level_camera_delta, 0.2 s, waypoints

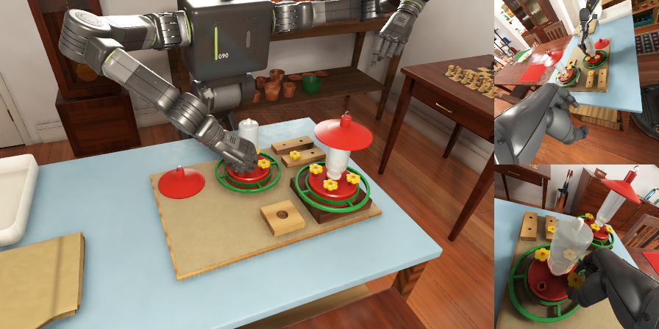R -11 539 684, 5 97 24, 99 -1 -17, 17, tips 16 25 124, 16 69 125, 6 45 63, -10 43 56, -22 42 51. L 393 353 977, -15 98 10, 55 0 83, 26, tips 15 -18 124, 15 -76 126, 6 -44 74, -10 -40 66, -21 -39 59. Base. Camera 1405, 1 61 79, 100 -1 0

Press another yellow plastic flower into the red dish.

R500502500500500500501t500499500i500501500m500499501r500500500l501500500 L500500500500500500501t500500500i500500500m500500500r500500500l500500500
